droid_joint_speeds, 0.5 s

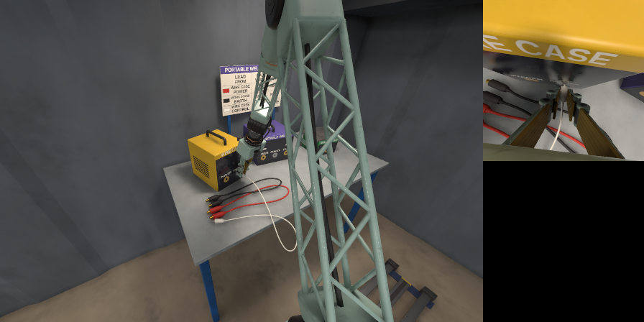R joints 23 34 113 32 21 -67, 772 -238 80, 30 8 -95, 27 -96 0, 18. Torso joints 28. Base. Camera 57 166 678, 74 -41 -54, -49 -87 0

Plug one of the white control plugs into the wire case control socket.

[-0.02, 0.02, -0.04, -0.04, 0.01, 0.06, 1.00, 0.000, 0.000, 0.000, 0.000]
